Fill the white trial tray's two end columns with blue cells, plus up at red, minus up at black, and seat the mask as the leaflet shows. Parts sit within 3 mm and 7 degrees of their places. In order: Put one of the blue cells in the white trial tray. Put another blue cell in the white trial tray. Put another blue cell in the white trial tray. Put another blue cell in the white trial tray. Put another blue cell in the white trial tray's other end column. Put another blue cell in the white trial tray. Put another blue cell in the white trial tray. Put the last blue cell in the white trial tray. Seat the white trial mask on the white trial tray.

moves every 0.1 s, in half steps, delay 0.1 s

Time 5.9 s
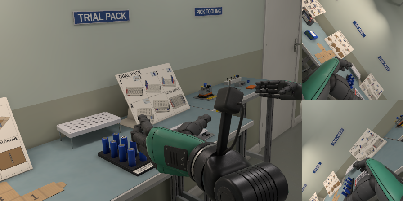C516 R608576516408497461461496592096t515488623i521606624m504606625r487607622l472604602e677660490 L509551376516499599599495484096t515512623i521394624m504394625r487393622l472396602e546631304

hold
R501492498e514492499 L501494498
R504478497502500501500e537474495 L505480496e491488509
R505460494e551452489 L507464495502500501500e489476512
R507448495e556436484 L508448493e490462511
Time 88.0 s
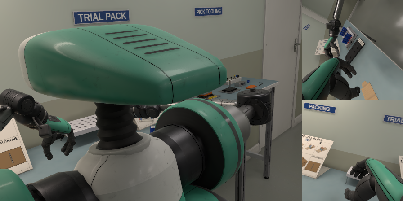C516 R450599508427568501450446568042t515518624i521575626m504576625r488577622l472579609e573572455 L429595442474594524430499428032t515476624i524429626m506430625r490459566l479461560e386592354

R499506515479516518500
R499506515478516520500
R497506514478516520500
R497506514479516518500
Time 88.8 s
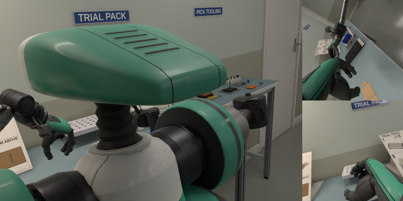C516 R449602516409541501488470595043t515518624i521575626m504576625r488577622l472579609e571577457 L429595442474594524430499428032t515476624i524429626m506430625r490459566l479461560e386592354

R494520533441536548500e481552506
R493520530441536548500e479570500
R493522530440534545500e473586495
R493520530441536543500e465598489
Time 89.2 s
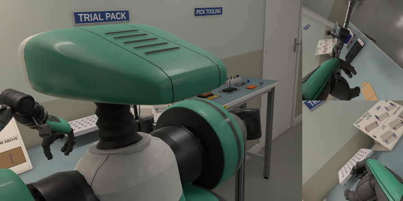C516 R447605523402513513515512598043t515518624i521575626m504576625r488577622l472578609e566590457 L429595442474594524430499428032t515476624i524429626m506430625r490459566l479461560e386591354

R493520530441536543500e451612481
R491522529439538543500e434624472
R491520529440538541500e410628464
R490518528438540540500e385620457
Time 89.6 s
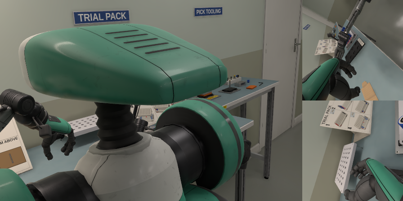C516 R446609530407496537529556578043t515518624i521575626m504576625r488577622l472578609e554613452 L429595442474594524430499428032t515476624i524429626m506430625r490459566l479461560e386592354

R487516529439540538500e358604452
R485514528440542536500e336580452
R484514530440546532500e318548456
R483512532439548529500e319510470
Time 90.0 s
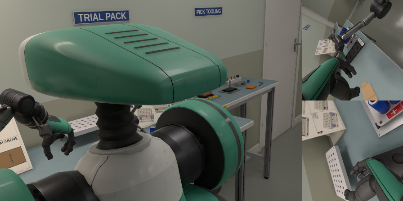C516 R445612538423496564528588538043t515518624i521575626m504576625r488577622l472578609e524630442 L429595442474594524430499428032t515476624i524429626m506430625r490459566l479461560e386592354

R482510534440548527500e351472496
R484506535444548525500e373448510
R489502533450544521500e379436506
R489502521460532515500e392438495
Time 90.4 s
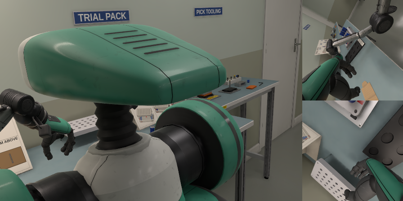C516 R443615545446514583516599493043t515518624i521575626m504576625r488577622l472578609e496622442 L429595442474594524430499428032t515476624i524429626m506430625r490459566l479461560e386592354

R492500511475520509500e424450494
R497498505489510503500
R501496503
hold
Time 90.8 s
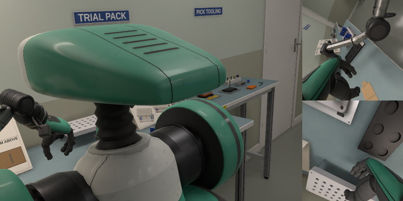C516 R442616547452522585511598481043t515518624i521575626m504576625r488577622l472578609e487616441 L429595442474594524430499428032t515476624i524429626m506430625r490459566l479461560e386592354

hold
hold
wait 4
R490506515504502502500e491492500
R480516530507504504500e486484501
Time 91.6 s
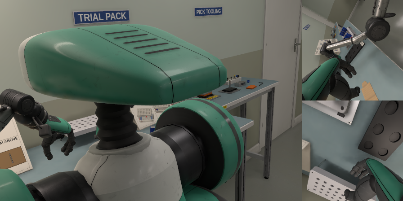C516 R442615547453522585511598481043t515518624i521575626m504576625r488577622l472578609e486615441 L429595442474594524430499428032t515476624i524429626m506430625r490459566l479461560e386592354

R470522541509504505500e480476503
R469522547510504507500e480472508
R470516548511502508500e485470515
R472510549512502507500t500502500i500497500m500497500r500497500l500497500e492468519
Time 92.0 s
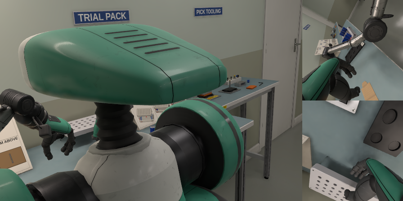C516 R436619556455514588506599487043t515518624i521575626m504576625r488577622l472578609e483610443 L429595442474594524430499428032t515476624i524429626m506430625r490459566l479461560e386592354

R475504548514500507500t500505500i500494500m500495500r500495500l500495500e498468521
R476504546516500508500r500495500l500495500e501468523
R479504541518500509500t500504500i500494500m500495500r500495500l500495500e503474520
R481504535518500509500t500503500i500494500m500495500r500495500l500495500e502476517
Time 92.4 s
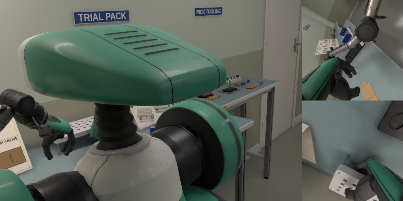C516 R431620566455503589501600497034t515522624i521570626m504572625r488572622l472573609e483603448 L429595442474594524430499428032t515476624i524429626m506430625r490459566l479461560e386592354

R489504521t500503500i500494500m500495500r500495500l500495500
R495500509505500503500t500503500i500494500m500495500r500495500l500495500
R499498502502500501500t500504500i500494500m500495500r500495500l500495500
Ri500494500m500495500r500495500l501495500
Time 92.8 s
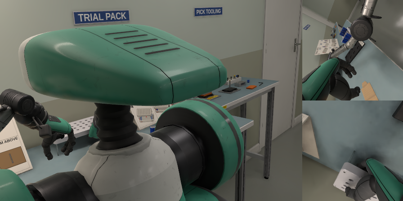C516 R429620569454495589498600504024t515525624i521562626m504565625r488565622l472567609e483602449 L429595442474594524430499428032t515476624i524429626m506430625r490459566l479461560e386592354

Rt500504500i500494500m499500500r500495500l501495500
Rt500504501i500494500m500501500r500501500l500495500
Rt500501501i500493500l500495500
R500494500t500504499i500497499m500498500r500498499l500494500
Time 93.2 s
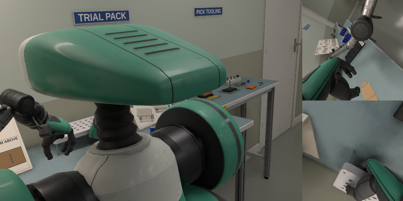C516 R429620569454495589498600504016t515529625i521555626m504565626r488564622l472561609e483602449 L429595442474594524430499428032t515476624i524429626m506430625r490459566l479461560e385592354

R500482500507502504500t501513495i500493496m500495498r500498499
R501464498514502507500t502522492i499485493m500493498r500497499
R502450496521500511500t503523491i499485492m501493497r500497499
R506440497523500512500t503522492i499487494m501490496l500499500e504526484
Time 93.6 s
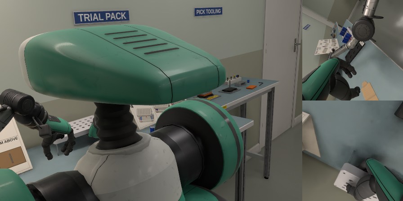C516 R429617569454489588495599510012t514531624i521553625m504564625r487565622l472556609e482605446 L429595442474594524430499428032t515476624i524429626m506430625r490459566l479461560e385592354

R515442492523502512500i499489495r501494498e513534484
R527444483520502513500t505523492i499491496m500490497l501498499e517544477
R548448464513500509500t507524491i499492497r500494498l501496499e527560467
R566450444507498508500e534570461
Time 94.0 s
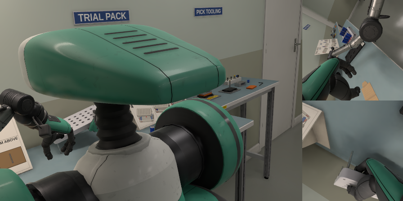C516 R433607567456473585489596524012t512530624i521551624m505564625r488566622l472558610e485614442 L429595442474594524430499428032t515476624i524429626m506430625r490459566l479461560e386592354

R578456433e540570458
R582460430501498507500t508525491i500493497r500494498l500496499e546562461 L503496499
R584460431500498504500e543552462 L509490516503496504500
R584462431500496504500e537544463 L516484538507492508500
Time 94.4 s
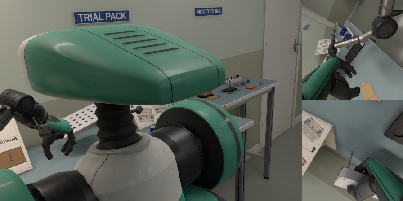C516 R448599554454471584488596526012t512530624i521551624m504564625r488566621l472557610e494627434 L429595443474594524430499428032t515476624i524429626m506430625r490459566l479461560e386591355

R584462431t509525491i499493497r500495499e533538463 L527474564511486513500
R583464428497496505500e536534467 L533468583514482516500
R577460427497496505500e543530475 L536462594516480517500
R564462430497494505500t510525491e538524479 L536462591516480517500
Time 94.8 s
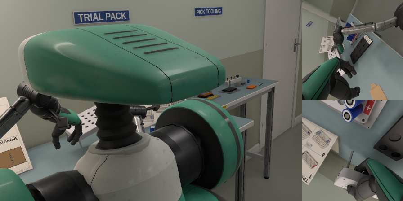C516 R464593539452471583488596526012t513530624i521551624m504564625r488566621l472557610e502634427 L434590457463589527438498421032t515476624i524429626m506430625r490459566l479461560e393583368

R529470450499494506500e516514486 L530470572513484514500
R493480474497494505500e497502494 L521478550511490510500
R480490492e489498499 L509490525
Re491498500 L502494510505498503500
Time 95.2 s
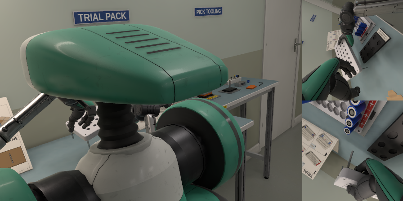C516 R468589530448471580486596526013t513530624i521551624m504564625r488566621l472557610e505636426 L439585470453583529446499416032t515476624i524429626m506430625r490459566l479461560e401577377

R499496497497500505500t511525491i499494497r500494498l499496499
R501494498496500507500
hold
R501494498496500507500
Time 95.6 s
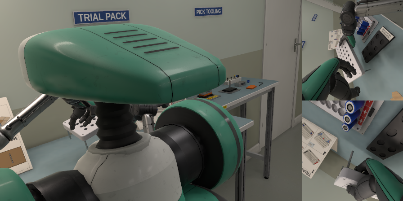C516 R467589530449471581485596526013t514530624i521551624m504564625r487566621l472557610e504636426 L438584471452583530447500415032t515476624i524429626m506430625r490459566l479461560e401577377

R501496498496500507500
hold
hold
Rt512525491i500494498 L502496496
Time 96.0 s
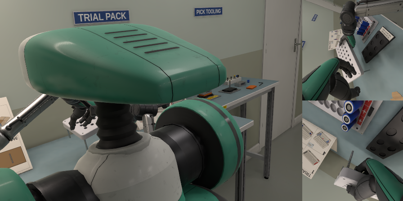C516 R467589531449470581484595525013t514530624i520551624m504564625r487566621l472557610e504636425 L438584471452583530447500415032t515476624i524429626m506430625r490459566l479461560e401577377

R502494496 L501496494
hold
hold
hold
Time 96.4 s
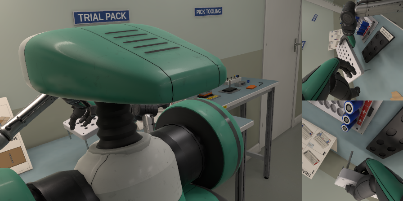C516 R467589530449470581484595525012t517530624i521551625m504564626r487567621l472557610e504636425 L438584471452583530447500415032t515476624i524429626m506430625r490459566l479461560e400577376

hold
R487502511493500505500
R474510524490500506500t507524491m500489496l499495499
R455520542486500504500
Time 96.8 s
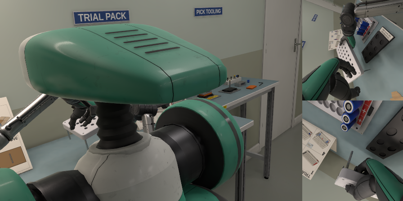C516 R465590533449472581484596523012t518531624i521551625m504564626r487567621l472557610e503635427 L438584471452583530447500415032t515476624i524429626m506430625r490459566l479461560e400577376

R445528553485500503500 L501498498
R440532559485500503500e475470539
R440530559485500503500
R441530560483500502500t506523492l500496499
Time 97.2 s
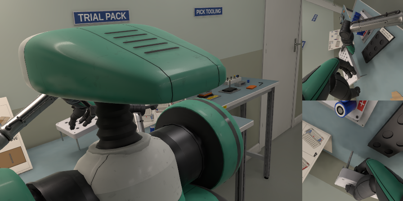C516 R453598545449479583485598515012t518531624i521551625m504564626r487567621l472557610e498629434 L438584471452583530447500415032t515476624i524429626m506430625r490459566l479461560e401577377

R441528560482500504500
R440530559482500504500
R440530559485500503500
R442532555485498503500
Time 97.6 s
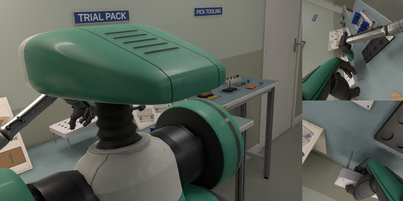C516 R441605557449488585486599506012t517530624i521551625m504564626r487567621l472557610e492619442 L438584471452583530447500415032t515476624i524429626m506430625r490459566l479461560e401577377

R447534553485498503500t505523492i499494498r501494498l500495499
R458530541486500504500
R473524526488500505500
R487518511
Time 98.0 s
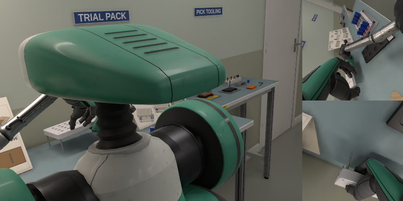C516 R432614567448494585487599499013t517530624i521551625m504564626r488567621l472557610e489609449 L438584471452583530447500415032t515476624i524429626m506430625r490459566l479461560e401577377

R496514503
R500514500
R501514498
R501516498t504523492i500495498l501494498
